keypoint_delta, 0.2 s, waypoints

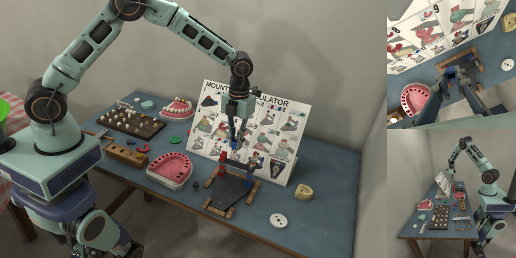R 153 594 800, 4 100 -2, 77 -4 -63, 17. Base. Camera 1586, 1 56 83, 100 -1 0

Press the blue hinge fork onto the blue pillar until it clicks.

R555520445495499494490502513 B500500500
